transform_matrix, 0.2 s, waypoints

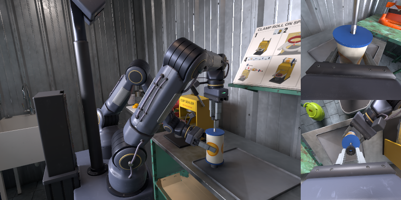R 464 -171 250, 0 0 -100, 19 98 0, 30. L 465 -173 108, 53 -78 -34, -83 -56 0, 72. Base. Camera -87 -753 493, 39 90 -21, 91 -41 -6
right matrix: -0.983 0.185 -0.001 0.464 0.185 0.983 0.002 -0.171 0.001 0.002 -1.000 0.250; gripper: 0.030
left matrix: 0.189 -0.827 0.530 0.465 -0.278 -0.563 -0.778 -0.173 0.942 -0.001 -0.336 0.108; gripper: 0.072
base: 0.000 0.000 0.000

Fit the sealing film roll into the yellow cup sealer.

right matrix: -0.983 0.186 -0.002 0.464 0.186 0.983 0.002 -0.171 0.002 0.002 -1.000 0.243; gripper: 0.023
left matrix: 0.190 -0.826 0.530 0.465 -0.283 -0.563 -0.776 -0.173 0.940 -0.002 -0.341 0.107; gripper: 0.065
